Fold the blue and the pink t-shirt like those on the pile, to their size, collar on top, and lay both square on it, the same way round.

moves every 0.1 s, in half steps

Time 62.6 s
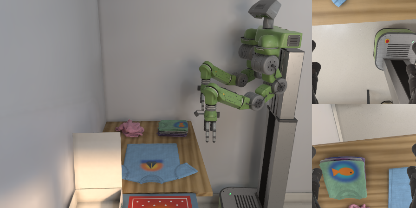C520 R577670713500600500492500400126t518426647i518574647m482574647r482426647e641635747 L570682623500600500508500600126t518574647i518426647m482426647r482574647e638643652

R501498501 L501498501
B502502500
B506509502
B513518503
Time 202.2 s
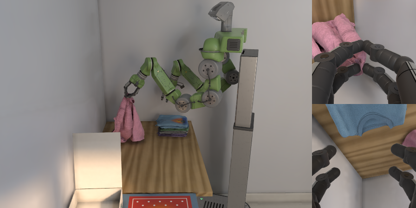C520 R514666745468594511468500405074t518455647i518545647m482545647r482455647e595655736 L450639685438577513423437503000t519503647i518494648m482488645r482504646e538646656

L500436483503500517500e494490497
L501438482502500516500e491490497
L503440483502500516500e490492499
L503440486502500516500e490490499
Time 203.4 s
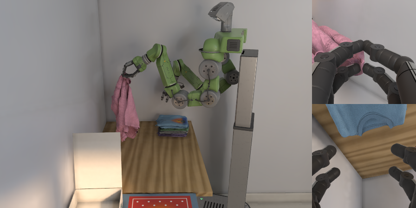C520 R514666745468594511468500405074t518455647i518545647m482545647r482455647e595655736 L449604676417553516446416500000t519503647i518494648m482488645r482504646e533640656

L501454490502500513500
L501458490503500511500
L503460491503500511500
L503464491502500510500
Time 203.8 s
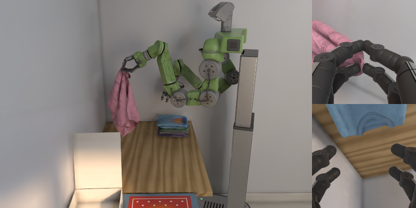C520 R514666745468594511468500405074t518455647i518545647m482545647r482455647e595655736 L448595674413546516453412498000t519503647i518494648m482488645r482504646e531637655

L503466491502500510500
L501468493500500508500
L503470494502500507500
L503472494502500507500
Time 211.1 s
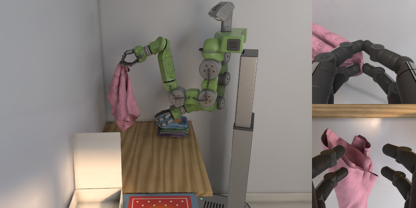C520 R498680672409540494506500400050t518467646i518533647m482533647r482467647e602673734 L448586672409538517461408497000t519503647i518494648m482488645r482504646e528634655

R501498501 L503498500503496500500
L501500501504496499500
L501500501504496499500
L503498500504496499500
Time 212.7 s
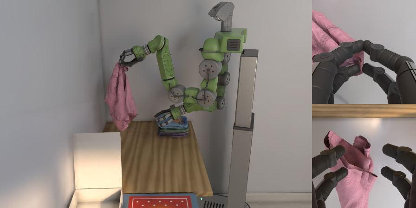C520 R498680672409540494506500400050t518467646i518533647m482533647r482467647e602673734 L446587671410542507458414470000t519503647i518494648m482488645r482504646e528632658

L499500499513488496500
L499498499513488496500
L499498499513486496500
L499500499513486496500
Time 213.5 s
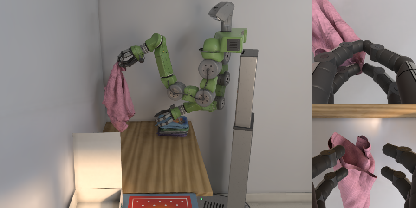C520 R498680672409540494506500400050t518467646i518533647m482533647r482467647e602673734 L444588670412548498460425447000t519503647i518494648m482488645r482504646e527628660

L499498499514486494500
L497500497514486494500
L497498497515486496500
L496500499515486496500
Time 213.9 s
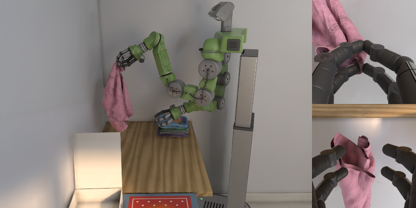C520 R498680672409540494506500400050t518467646i518533647m482533647r482467647e602673734 L442588670415552495463433435000t519503647i518494648m482488645r482504646e526625661

L499500499515486496500
L499500499514486494500
L499498499513486496500
L496498499514486497500
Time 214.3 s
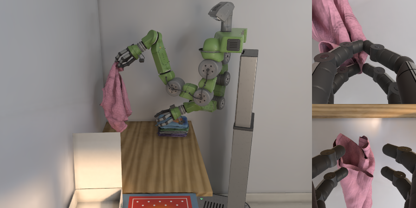C520 R498680672409540494506500400050t518467646i518533647m482533647r482467647e602673734 L441588669417556492468442425000t519503647i518494648m482488645r482504646e525622661

L497500497515486496500
L497500497514486494500
L499498499513486496500
L499500499514486497500
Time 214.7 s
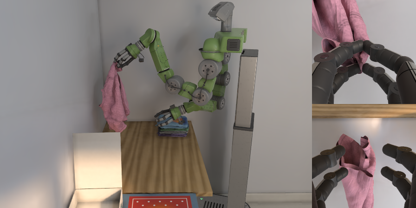C520 R498680672409540494506500400050t518467646i518533647m482533647r482467647e602673734 L440589668420560489474451417000t519503647i518494648m482488645r482504646e524619662

L499500499514486497500
L499498499513488496500
L499498499513488496500
L499500499513488496500
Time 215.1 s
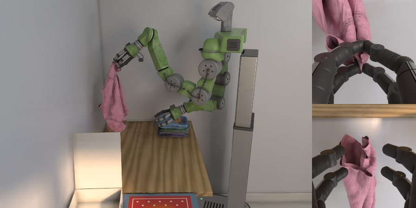C520 R498680672409540494506500400050t518467646i518533647m482533647r482467647e602673734 L439589668423563488481460410000t519503647i518494648m482488645r482504646e523616661

L499500499511488497500
L499498499511490497500
L499498499511490497500
L500498497510490496500
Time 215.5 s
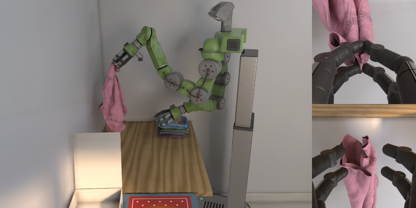C520 R498680672409540494506500400050t518467646i518533647m482533647r482467647e602673734 L438589668426566487487468406000t519503647i518494648m482488645r482504646e522613661

L500498497508490497500
L500498500508492497500
L500500500508492497500
L501498499508492497500
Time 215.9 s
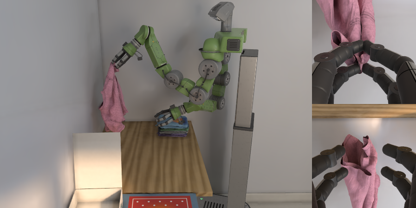C520 R498680672409540494506500400050t518467646i518533647m482533647r482467647e602673734 L438590667429569487493474404000t519503647i518494648m482489645r482504646e522610661

L501498499507494498500
L500498500507494498500
L500500500507494498500
hold
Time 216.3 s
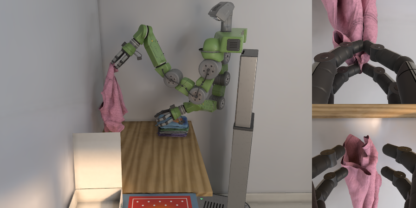C520 R498680672409540494506500400050t518467646i518533647m482533647r482467647e602673734 L437590667431571487497479402000t519503647i518494648m482489645r482504646e522609660

L503498500504496499500
L503498500504496499500
hold
L503498500
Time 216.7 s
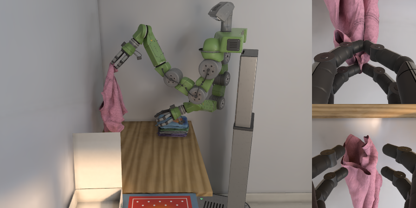C520 R498680672409540494506500400050t518467646i518533647m482533647r482467647e602673734 L437590667432572487499482402000t519503647i518494648m482489645r482504646e521608660

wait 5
L503498503
L504498504
hold
hold
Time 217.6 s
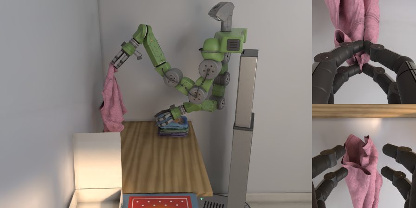C520 R498680672409540494506500400050t518467646i518533647m482533647r482467647e602673734 L437590667432572487499482402000t519503647i518494648m482489645r482504646e521608660

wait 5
R496496501500502500500e497488497
R489494500500502503500i500499500m500499500r500501499
R483492500500504506500
R479494502500504506500
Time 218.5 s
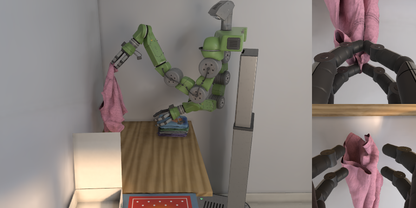C520 R496679672408539496504500400050t518467646i518533647m482533647r482468646e601671733 L437590667432572487499482402000t519503647i518494648m482489645r482504646e522608660

R475490500500504508500t500504500i500494499m500494499r500506499
R473488499500506508500t500502500i500498500m500499500r500501500
R470486499500506508500t500503500i500495500m500495500r500504500
R467484499500506508500t500500501i500500501m500500501r500500501
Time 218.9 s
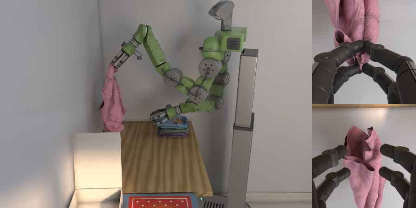C520 R490677672406534499501500400044t518470646i518530646m482530646r482471646e598671730 L437590667432572487499482402000t519503647i518494648m482489645r482504646e522608660

R467484499502506510500i500501500m500501500r500499500
R466482498500508511500i500501500m500501500r500499500
R465480496500508511500t500501500r500499500
R465478496500508511500i500499500m500499500r500500501
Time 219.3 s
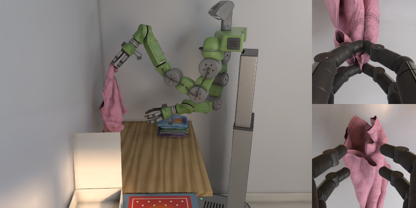C520 R482673672404527505495501400044t518470647i518530647m482530647r482471646e593670725 L437590667432572487499482402000t519503647i518494648m482489645r482504646e522608660

R465478496499506510500
R465478496500506508500t500501499
R466476495500506506500m500499500r500501500
R466474495500506503500t500501500
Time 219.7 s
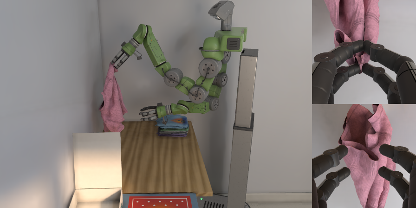C520 R474669671403521509491500400042t518471646i518529647m482529647r482471647e588669720 L437590667432572487499482402000t519503647i518494648m482489645r482504646e522608660

R467472493500504503500i500499500m500499500
R469472492500504503500t500499500r500501499
R473474490500504503500t500501500m500499500
R474474492500504503500r500501500
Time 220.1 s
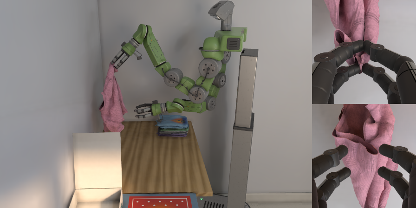C520 R467664669403519513487500401041t518471647i518528647m482528647r482472646e582666714 L437590667432572487499482402000t519503647i518494648m482489645r482504646e522608660

R477474492501504501500t500501500
R479476493500504500500
R482478493i500499500m500499500r500501500
R486480495499502501500t500501500
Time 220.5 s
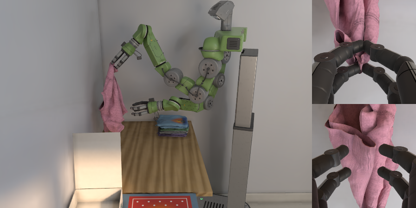C520 R461659667403519515485500401040t518472647i518528647m482528646r482472647e577663710 L437590667432572487499482402000t519503647i518494648m482489645r482504646e522608660

R489482495500502503500
R491486494
R496490499500502500500
hold
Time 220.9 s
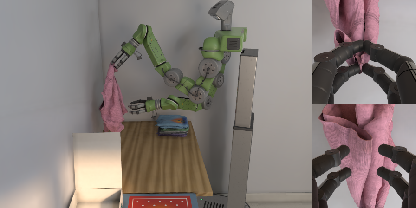C520 R459656666403518517483500401038t518473647i518527647m482527646r482473647e574661708 L437590667432572487499482402000t519503647i518494648m482489645r482504646e522608660

hold
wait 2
R499500501
R493500502
R487500502
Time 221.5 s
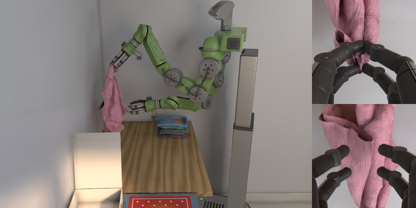C520 R458656666403518517483500401038t518473647i518527647m482527646r482473647e574661708 L437590667432572487499482402000t519503647i518494648m482489645r482504646e522608660

R484500502i500499500m500499500r500501500
R482502505
R480504506
R480502506500498503500
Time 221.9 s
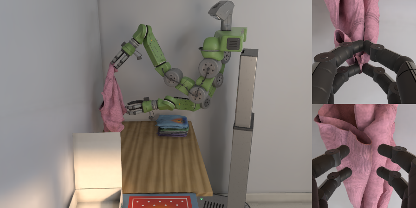C520 R454657667403518517483500402038t518473647i518527647m482526646r482473647e571660707 L437590667432572487499482402000t519503647i518494648m482489645r482504646e522608660

R480500503i500499500m500499500r500501500
R482504505m500499500
R483502503m500500501
R486500503m500501500
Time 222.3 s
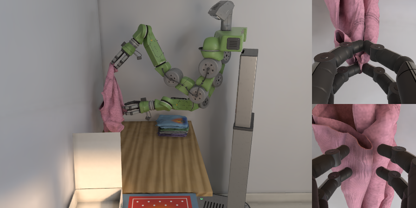C520 R449658667403517516484500401037t518473647i518526647m482526647r482474647e569659706 L437590667432572487499482402000t519503647i518494648m482489645r482504646e522608660

R492498503
R497500503
hold
hold
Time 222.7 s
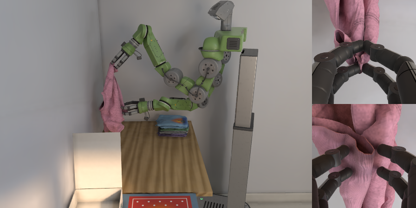C520 R448658668403517516484500401037t518473647i518526646m482527646r482474647e568658706 L437590667432572487499482402000t519503647i518494648m482489645r482504646e522608660

Rt500503500i500497500m500497500r500503500
Rt500505500i500495500m500495500r500505500
Rt500505500r500505500
Rt500504500i500496500m500495500r500504500
Rt500505499i500493498m500493498r500507498
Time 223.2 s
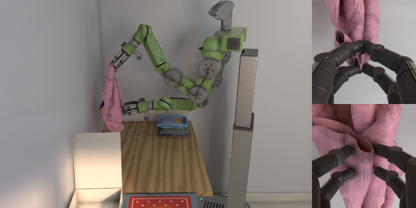C520 R448658667403517516484500401027t518479647i518521646m482522646r482479647e568658706 L437590667432572487499482402000t519503647i518494648m482489645r482504646e522608660

Rt500502500i500499500m500498500r500501500
Rt500504499i500494499m500494499r500506499
Rt500512496i500484494m500484494r500517494
Rt500504501i500497501m500497501r500503501
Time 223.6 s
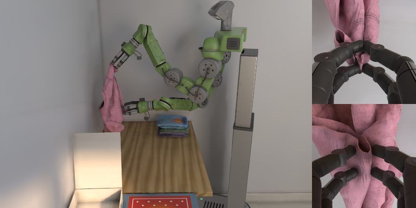C520 R448658668403517516484500401014t518485645i518514645m482514645r482486645e568658706 L437590667432572487499482402000t519503647i518494648m482489645r482504646e522608660

Ri500500502m500500502r500500502
Rt500504499i500494498m500493498r500507498
Rt500499500i500502501m500502501r500498501
Rt500502500i500500501m500500501r500501501
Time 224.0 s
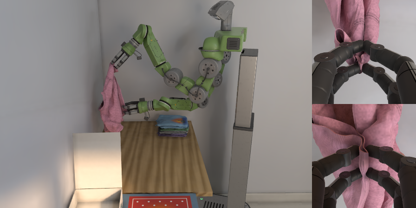C520 R448658668403517516484500401003t518489645i518508644m482509644r482492644e568658706 L437590667432572487499482402000t519503647i518494648m482489645r482504646e522608660

Rt500501502i500501503m500500502r500500502
Ri500498501r500503501
Rt500504500i500495500m500496500r500505500
Rt500505500i500495500m500495500r500505500
